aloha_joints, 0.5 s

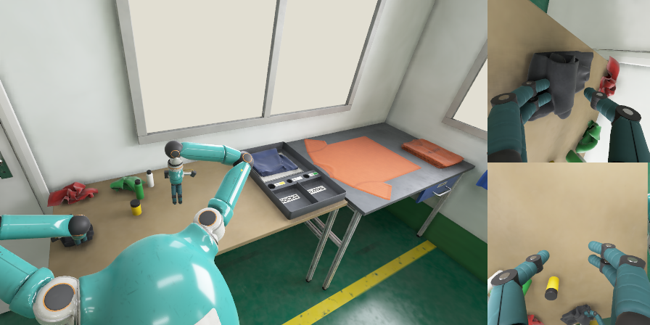R joints 128 93 -59 128 122 -103 -82, 370 -241 952, -1 0 -100, -89 46 1, 59, tips 0 -39 145, 12 37 147, -12 38 147. L joints 147 69 -112 140 -128 77 116, 519 152 847, 71 7 -70, 70 7 71, 51, tips 0 32 146, 12 -36 146, -12 -35 145. Torso joints 301. Base. Camera -448 132 1727, 62 -56 -55, -63 -77 8
[2.570, 1.197, -1.960, 2.438, -2.234, 1.347, 2.025, 0.40, 0.000, 0.032, 0.146, 0.012, -0.036, 0.146, -0.012, -0.035, 0.145, 2.226, 1.620, -1.026, 2.239, 2.129, -1.805, -1.425, 0.47, 0.000, -0.039, 0.145, 0.012, 0.037, 0.147, -0.012, 0.038, 0.147, 0.301, 0.000, 0.000, 0.000]

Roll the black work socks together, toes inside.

[2.585, 1.228, -1.928, 2.300, -1.981, 1.228, 1.806, 0.58, 0.000, 0.041, 0.146, 0.012, -0.047, 0.146, -0.012, -0.052, 0.146, 2.226, 1.619, -1.026, 2.238, 2.129, -1.805, -1.425, 0.48, 0.000, -0.039, 0.145, 0.012, 0.038, 0.147, -0.012, 0.038, 0.147, 0.301, 0.000, 0.000, 0.000]
